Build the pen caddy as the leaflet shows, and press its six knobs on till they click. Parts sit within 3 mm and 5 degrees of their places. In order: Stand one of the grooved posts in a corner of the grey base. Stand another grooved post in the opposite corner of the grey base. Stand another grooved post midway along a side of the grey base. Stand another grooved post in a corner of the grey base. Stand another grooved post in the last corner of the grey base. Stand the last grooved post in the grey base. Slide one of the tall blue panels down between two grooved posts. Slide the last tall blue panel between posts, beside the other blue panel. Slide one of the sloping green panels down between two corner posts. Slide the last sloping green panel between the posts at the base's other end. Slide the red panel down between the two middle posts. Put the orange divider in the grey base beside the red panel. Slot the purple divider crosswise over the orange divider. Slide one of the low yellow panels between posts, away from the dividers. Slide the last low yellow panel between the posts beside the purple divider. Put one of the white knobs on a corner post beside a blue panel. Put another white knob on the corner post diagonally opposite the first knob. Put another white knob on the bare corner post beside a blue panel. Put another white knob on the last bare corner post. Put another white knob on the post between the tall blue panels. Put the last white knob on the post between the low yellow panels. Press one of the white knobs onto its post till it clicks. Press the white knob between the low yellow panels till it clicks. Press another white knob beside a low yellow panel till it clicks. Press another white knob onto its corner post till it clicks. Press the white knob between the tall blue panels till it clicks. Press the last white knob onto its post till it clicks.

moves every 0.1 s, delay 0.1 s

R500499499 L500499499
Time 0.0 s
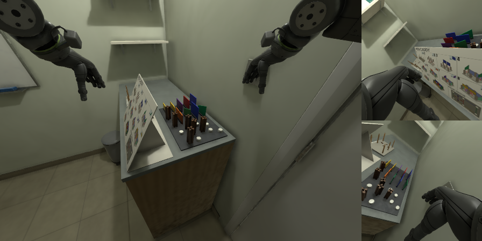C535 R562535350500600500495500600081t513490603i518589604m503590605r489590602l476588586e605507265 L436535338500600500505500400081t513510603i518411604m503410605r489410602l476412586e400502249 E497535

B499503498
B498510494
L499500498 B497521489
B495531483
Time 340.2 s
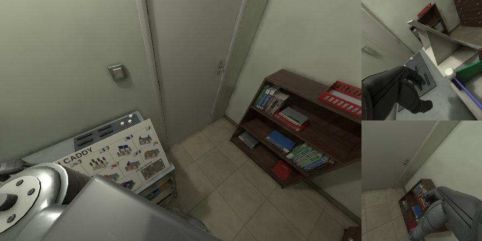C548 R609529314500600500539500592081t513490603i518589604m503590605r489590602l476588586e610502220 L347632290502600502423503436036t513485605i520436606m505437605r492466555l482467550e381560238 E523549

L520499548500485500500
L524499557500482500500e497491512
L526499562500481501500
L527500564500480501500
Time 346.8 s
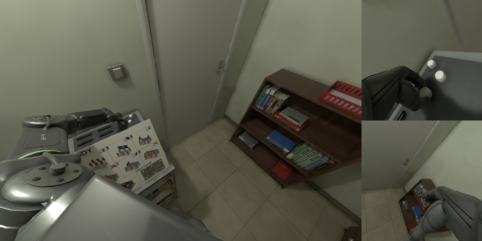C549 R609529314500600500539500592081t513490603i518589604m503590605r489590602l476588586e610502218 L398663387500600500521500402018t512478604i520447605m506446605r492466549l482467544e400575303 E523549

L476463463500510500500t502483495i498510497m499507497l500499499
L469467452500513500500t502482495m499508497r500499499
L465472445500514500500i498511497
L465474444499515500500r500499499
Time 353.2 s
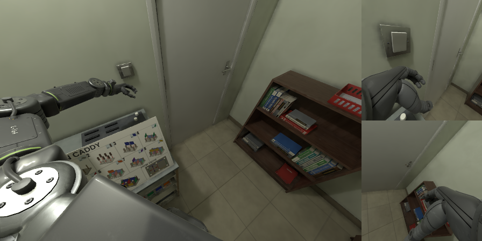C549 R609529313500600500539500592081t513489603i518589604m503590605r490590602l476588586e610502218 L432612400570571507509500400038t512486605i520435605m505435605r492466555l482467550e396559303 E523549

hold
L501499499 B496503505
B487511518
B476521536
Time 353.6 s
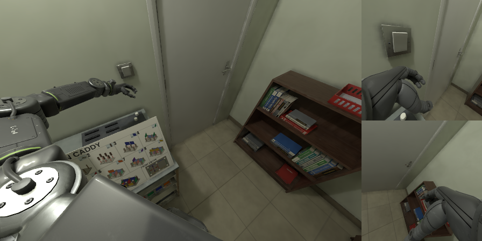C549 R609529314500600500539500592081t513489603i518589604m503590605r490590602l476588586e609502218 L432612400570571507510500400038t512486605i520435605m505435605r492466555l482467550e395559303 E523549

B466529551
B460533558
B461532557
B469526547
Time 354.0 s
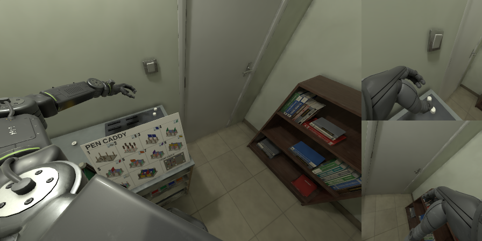C549 R608529313500600500539500592081t513490603i518589604m503590605r490590602l476588586e608502217 L431611399570571507510500401038t512486605i520435605m505435605r492466555l482467550e394559301 E523549

B480517531
B491508514
B493510514
B486521529
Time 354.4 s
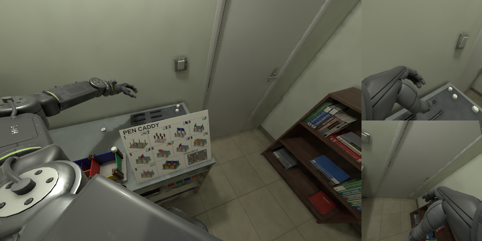C548 R611528313501600500539500592081t513489603i518589604m503590605r490590602l476588586e615503219 L435612401571570507510500400038t512486605i520435605m505435605r492466555l482467550e400559305 E523549

B475533547
B469540557
B469542558
B473536549
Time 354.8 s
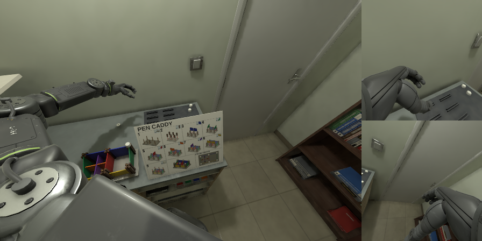C549 R607530313499600500539501592081t513490603i518589604m503590605r490590602l476588586e605502216 L429611399570571507510500401038t512486605i520435605m505435605r492466555l482467550e391559301 E523549

B481525533
B492510515
hold
hold
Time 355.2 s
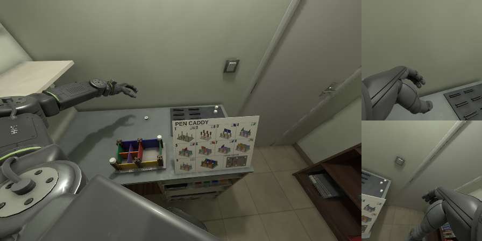C548 R612528313501600500539500592081t513489603i518589604m503590605r490590602l476588586e617503219 L435612401571570507510500400038t512486605i520435605m505435605r492466555l482467550e402559304 E523549

hold
hold
hold
hold
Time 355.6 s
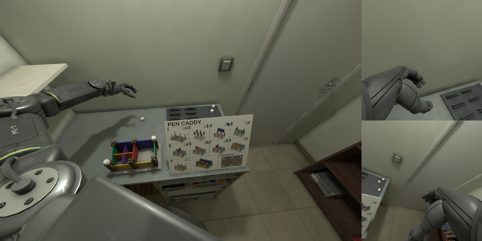C549 R609530314499600500539501592081t513490603i518589604m503590605r490590602l476588586e608502218 L431611400570571507510500400038t512486605i520435605m505435605r492466555l482467550e393559302 E523549

hold
hold
hold
hold
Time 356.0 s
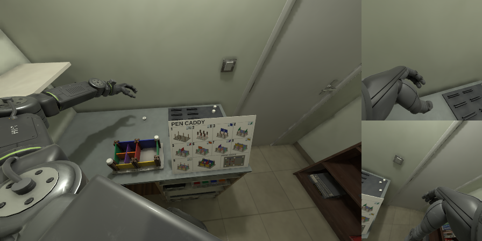C548 R610529314500600500539500592081t513489603i518589604m503590605r490590602l476588586e611502219 L433612401571570507510500400038t512486605i520435605m505435605r492466555l482467550e397559304 E523549

hold
hold
R498499498
R501505498e500505502 L501504499e502505502
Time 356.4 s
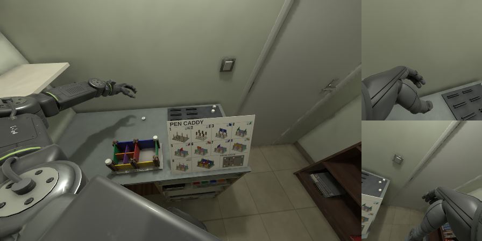C549 R609529313500600500539500592081t513489603i518589604m503590605r490590602l476588586e610502218 L432612400571571507510500400038t512486605i520435605m505435605r492466555l482467550e396559303 E523549

R503513499e500512502 L503511499e502513502
R503523499e500521501 L502521499e502521502
R501530499e501527501 L501529499e502528502
R499532498e501529501 L500532499e502530502
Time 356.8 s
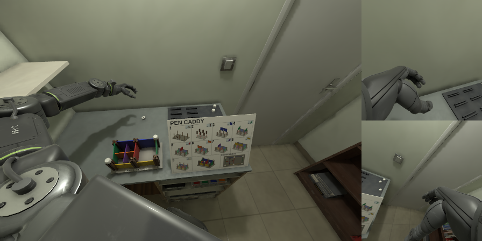C549 R609530314500600500539500592081t513489603i518589604m503590605r490590602l476588586e610502219 L432612400571571507510500400038t512486605i520435605m505435605r492466555l482467550e396559303 E523549

R499530498e501529501 L499530498e501530502
R500528498e500528501 L500528498e501529501
R501527498e500528501 L500526498e501528501
R501524498e499527502 L501523498e500527501
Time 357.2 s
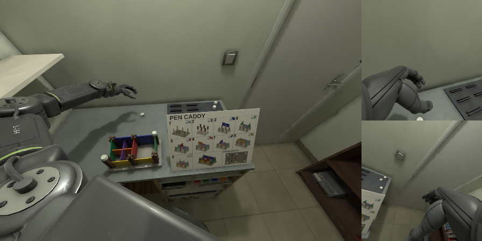C549 R609531314500600500539500592081t513489603i518589604m503590605r490590602l476588586e611503218 L432613400571570507510500400038t512486605i520435605m505435605r492466555l482467550e396560303 E523549

R501518498e498523502 L501516499e500523500
hold
hold
hold
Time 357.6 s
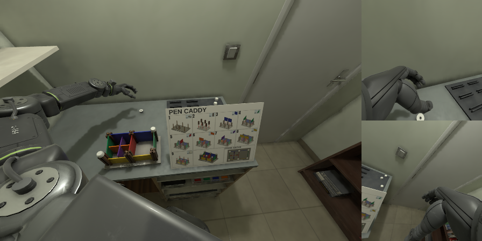C549 R609530314500600500539500592081t513490603i518589604m503590605r490590602l476588586e610502218 L432612400571571507510500400038t512486605i520435605m505435605r492466555l482467550e396559303 E523549

hold
hold
R501500498
L500501498
L500508498
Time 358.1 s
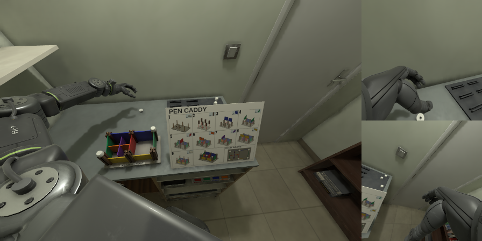C549 R609529314500600500539500592081t513489603i518589604m503590605r490590602l476588586e610502219 L432611401571571507510500400038t512486605i520435605m505435605r492466555l482467550e396559303 E523549

L500518499
L501533500e509521506
L501546500e513531509
L502554500e517538509
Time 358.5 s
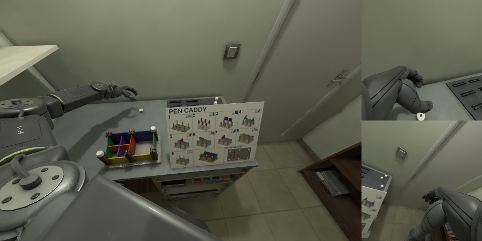C549 R609529314500600500539500592081t513489603i518589604m503590605r490590602l476588586e610502219 L432618401571571507510500400038t512486605i520435605m505435605r492466555l482467550e397562304 E523549

L501554499e519540509
L500545499e518535505
L500533498e514529503
L500519498
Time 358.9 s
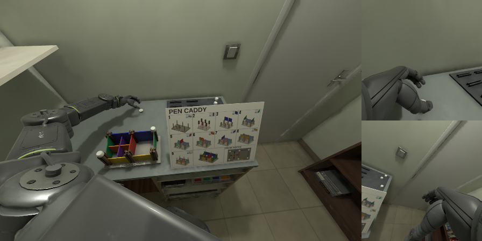C549 R609529314500600500539500592081t513489603i518589604m503590605r490590602l476588586e610502218 L433635401571570507510500400038t512486605i520435605m505435605r492466555l482467550e402574307 E523549

hold
hold
hold
hold
L501505499
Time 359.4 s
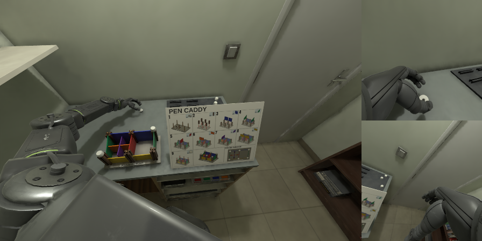C549 R609529314500600500539500592081t513489603i518589604m503590605r490590602l476588586e610502218 L433638401571570507510500400038t512486605i520435605m505435605r492466555l482467550e404578307 E523549

L501511499500501501500
L501517499e513518503
L501518499e515521502
L500516499
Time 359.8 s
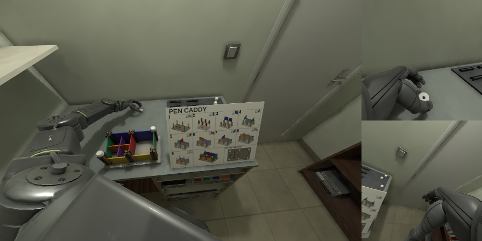C549 R609529314500600500539500592081t513489603i518589604m503590605r490590602l476588586e610502219 L433642401570571506509500400038t512486605i520435605m505435605r492466555l482467550e406580308 E523549

L500512498
L500507498
hold
hold
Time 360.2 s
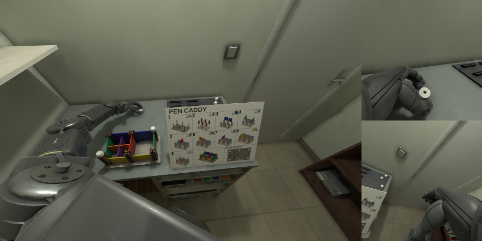C549 R609529314500600500539500592081t513489603i518589604m503590605r490590602l476588586e610502218 L433646401570571506509500400038t512486605i520435605m505435605r492466555l482467550e410585308 E523549

hold
Lt500497500i500502500m500502500
Lt500495500i500504500m500504500
hold
Lt500495500i500504500m500504500
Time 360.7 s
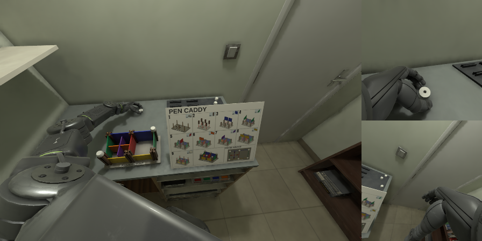C549 R609529314500600500539500592081t513489603i518589604m503590605r490590602l476588586e610502218 L433647401570571506509500400033t512483605i520438605m505437605r492466555l482467550e410586308 E523549

Lt500496500i500504500m500504500
Lt500496500i500504500m500504500
Lt500495500i500504500m500504500
Lt500495500i500504501m500504501
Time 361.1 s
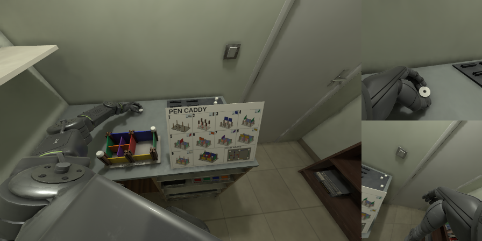C549 R609529314500600500539500592081t513489603i518589604m503590605r490590602l476588586e610502218 L433647401570571506509500400024t513478605i520443605m505442605r492466555l482467550e410586308 E523549

Lt500501500i500504500m500504500
Lt500496498i499501499m500501499
Lt501488496i499504498m500504497r500500498l500500498
Lt502480494i499505498m500505497l501500498
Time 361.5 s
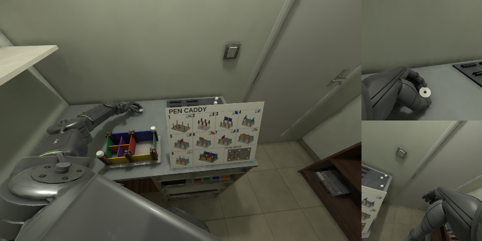C549 R609529314500600500539500592081t513489603i518589604m503590605r490590602l476588586e610502218 L433647401570571506509500400021t512478604i520444605m505444605r492466555l482467550e410586308 E523549

Li499507498m500507497r500500497
Lt501484495i499508498l501499498
Li499509498m500508498r500500498
Lr500500498l500500498
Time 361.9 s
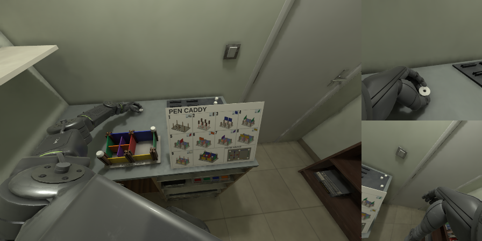C549 R609529314500600500539500592081t513489603i518589604m503590605r490590602l476588586e610502218 L433647401570571506509500400019t513475604i520444605m505444604r492466552l483467548e410586308 E523549

Lr500500498l500500498
hold
Lm500508497r500500498l500500498
L500498499
L500497499
L501496499500500504500r500499498l500499498e497499497
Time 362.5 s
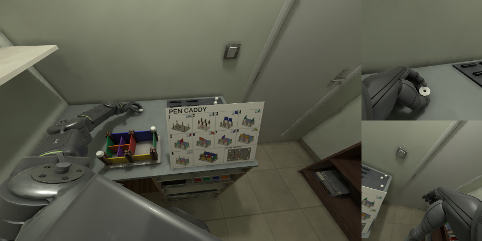C549 R609529314500600500539500592081t513489603i518589604m503590605r490590602l476588586e610502218 L433647401570571506509500400018t513475604i520444605m505444605r492466549l482466545e410586308 E523549

L502495498500500509500
L503493499499500515500
L503491499498500520500
L504491499498500523500r499499499l500499500
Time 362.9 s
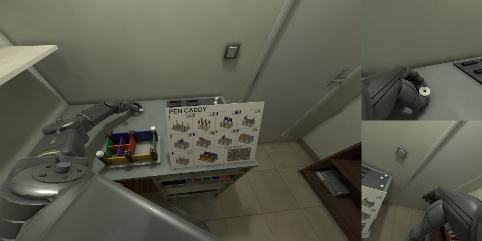C549 R609529314500600500539500592081t513489603i518589604m503590605r490590602l476588586e610502218 L433646401564576506509500400018t513475604i520444605m505444605r492465548l482466543e408583307 E523549

L504491498498500524500
L504493498498500525500m500511496
L503494499498500525500
L503496499498500525500
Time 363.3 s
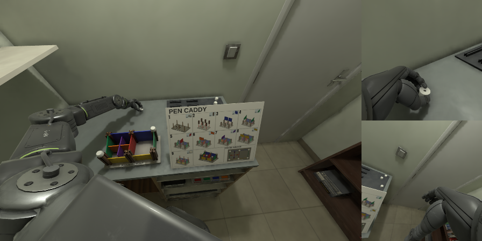C549 R609529314500600500539500592081t513489603i518589604m503590605r490590602l476588586e610502218 L433644401542591503509500400016t513474604i520447604m505443605r491465547l482465543e405574309 E523549

L503497499498500525500
L503497500498500525500
L504498500498499526500
L504498500498499526500
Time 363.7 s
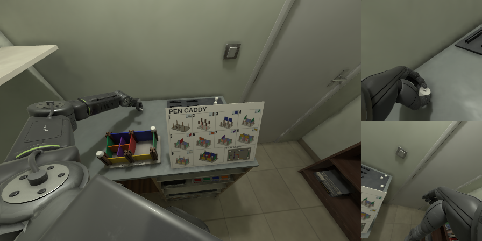C549 R609529314500600500539500592081t513489603i518589604m503590605r490590602l476588586e610502218 L434643401515599501509499400016t513474604i520447604m505444605r491465547l482465543e406569312 E523549

L504498500499500526500
L504498500499500525500
L504499499498500525500e521500514
L504500499498500525500
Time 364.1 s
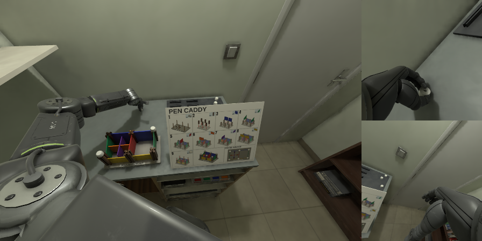C549 R609529314500600500539500592081t513489603i518589604m503590605r490590602l476588586e610502218 L434643401487599499509500400016t513474604i520447604m505444605r491465547l482465543e411569316 E523549

L504500499498500526500
L504501499498500526500t499485496r500499500
L504501499497500526500
L504503499497500525500e534507515
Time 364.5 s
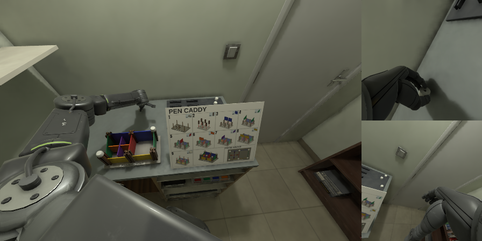C549 R609529313500600500539500592081t513489603i518589604m503590605r490590602l476588586e610502218 L434644401459591496509500400016t513474604i520447604m505444605r491464547l482465543e418570320 E523549

L503505499498500524500e536508515
L503505499498500521500
L502504499499500517500
L502502499499500511500
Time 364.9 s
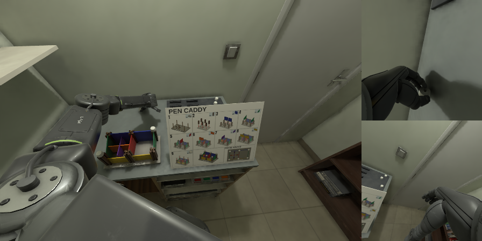C549 R609529313500600500539500592081t513489603i518589604m503590605r490590602l476588586e610502218 L434645401436577494509500400016t512474604i520447604m505444605r491464547l482465543e428572324 E523549

hold
hold
hold
hold
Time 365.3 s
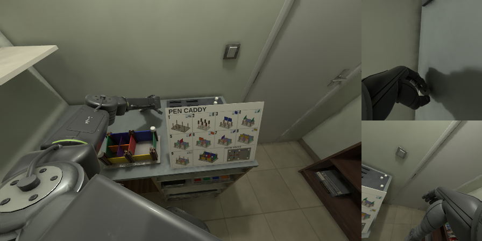C549 R609529313500600500539500592081t513489603i518589604m503590605r490590602l476588586e610502218 L434645401429570493509500400016t512474604i520447604m505444605r491464547l482465543e433574326 E523549

hold
L499500499501500494500
L498500499502500488500
L497501498502500484500
L497501498502500485500
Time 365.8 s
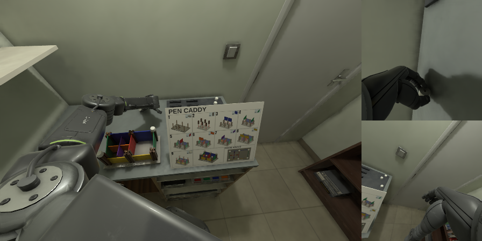C549 R609529313500600500539500592081t513490603i518589604m503590605r490590602l476588586e610502218 L434646401435575494509500400016t512474604i520447604m505444605r491464547l482465543e431574325 E523549

L498501498501500489500
hold
Li499504499m500512495
hold
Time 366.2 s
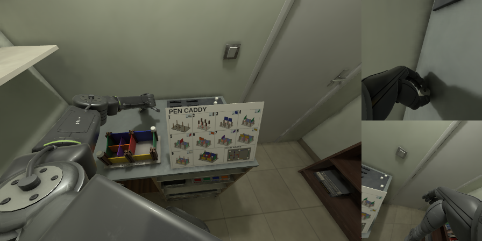C549 R609529313500600500539500592081t513489603i518589604m503590605r490590602l476588586e610502218 L434646401444583495509500400016t512474604i520448604m505443605r491464547l482465543e426573324 E523549

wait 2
Lt501489496i500503499m500509496
Lt500496499i500501500m500503499
L500500499t500501500i500499500m500499500
Lt500501500i500498500m500499500
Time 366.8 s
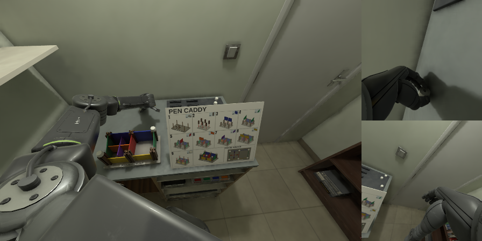C549 R609529314500600500539500592081t513489603i518589604m503590605r490590602l476588586e610502218 L434646401444583495509500400017t512475604i520448605m505443605r491464547l482465543e426572323 E523549

Lt500502500i500497500m500498500
L499499499500500499500t500502500i500497500m500498500
L499499499500500496500t500507500i500494500m500495500r500501501l500501501
L498498499501500491500t501511500i500489501m500489500r500500503l500500502
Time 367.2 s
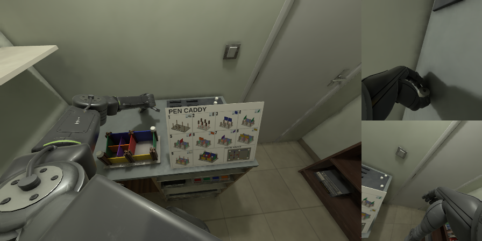C549 R609529313500600500539500592081t513489603i518589604m503590605r490590602l476588586e610502218 L434646401445583495509500400022t512477604i520445605m505440605r491464547l482465543e426573323 E523549

L497498498502500486500m500492500r500501504l500501503
L496498498502500481500m501497500r500503504l501502505
L495497498502500478500t500502500r500502504
L495497498502500476500l500500502
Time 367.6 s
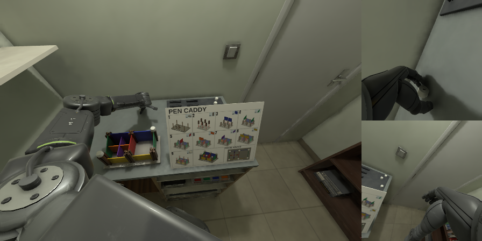C549 R609529313500600500539500592081t513490603i518589604m503590605r490590602l476588586e610502218 L434646401458591496509500400041t513487604i520435606m505432605r492466551l482466547e421571321 E523549

L495497499503500475500m500501500r500500502l500500501
L495498499503500475500r500500502l500500501
L495498498503500476500l501501502
L495498498502500476500
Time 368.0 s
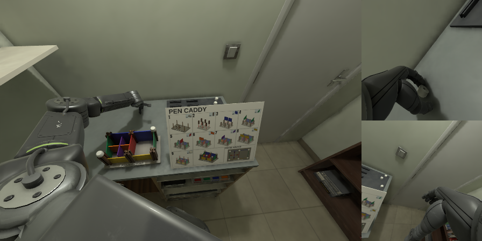C549 R609529313500600500539500592081t513489603i518589604m503590605r490590602l476588586e610502218 L433646401485599499509500400041t512488605i520434606m505433605r492467554l482467549e413570317 E523549

L495498498502500476500
L495498499502500475500
L495499499503500475500
L495499499503499475500
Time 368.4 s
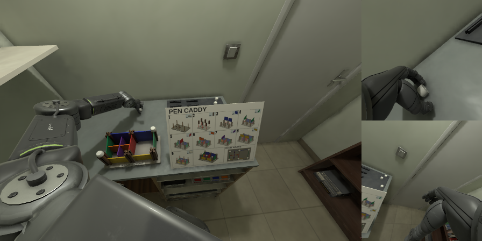C549 R609529314500600500539500592081t513489603i518589604m503590605r490590602l476588586e610502218 L433646401512599500509499400041t512488605i520434606m505433605r492467555l482467550e408570313 E523549

L494500498503499476500
L495499499503499476500
L495500499503499476500
L496500499503500476500
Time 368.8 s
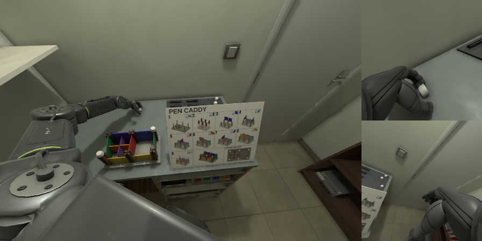C549 R609529314500600500539500592081t513489603i518589604m503590605r490590602l476588586e610502218 L432646401538592503510499400041t512488605i520434606m505433605r492467555l482467550e406573310 E523549

L496500499503500476500
L496500499503500476500
L497500499503500479500
L498501498503500483500
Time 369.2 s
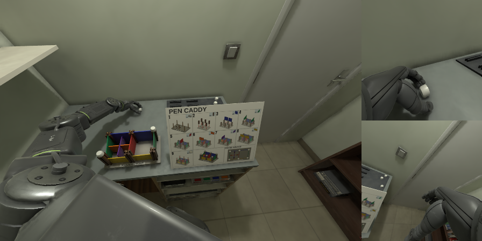C549 R609529314500600500539500592081t513489603i518589604m503590605r490590602l476588586e610502218 L431646402561579505510499400041t512488605i520434606m505433605r492467555l482467550e407581308 E523549

hold
L500500497501500495500
L500499498
hold
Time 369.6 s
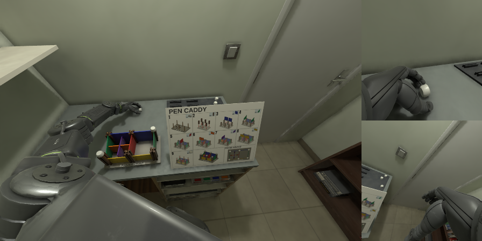C549 R609529314500600500539500592081t513489603i518589604m503590605r490590602l476588586e610502218 L431647401570571507509500400041t512488605i520434606m505433605r492467555l482467550e410586308 E523549

hold
hold
L500499500500496500500t500495500i500505500m500505500
L499499500500492500500
L499499501500489500500t500495500i500506500m500505500
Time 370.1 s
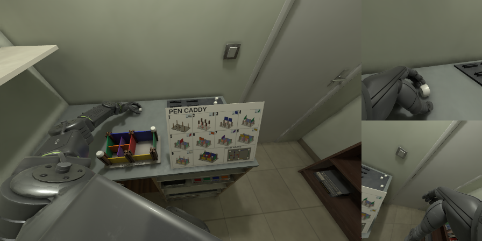C549 R609529314500600500539500592081t513489603i518589604m503590605r490590602l476588586e610502218 L431647401570571507510500401040t512487605i520435606m505434605r492467555l482467550e410586308 E523549

L499499501500489500500t500495500i500506500m500505500
L500499500500492500500t500496500i500506500m500505500
Lt500496500i500506500m500505500
Lt500496500i500506500m500505500
